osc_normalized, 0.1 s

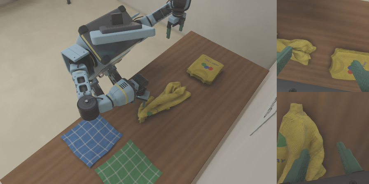R 434 -113 859, 1 0 -100, -91 -42 -1, 52. L 351 298 1131, 5 -1 -100, 9 100 -1, 110. Base. Camera 879 -669 1903, -39 47 -79, 74 67 4

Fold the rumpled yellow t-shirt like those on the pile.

[0.000, 0.000, 0.000, 0.000, 0.000, 0.000, 0.06, 0.000, 0.000, 0.000, 0.000, 0.000, 0.000, -1.00, 0.000, 0.000, 0.000]
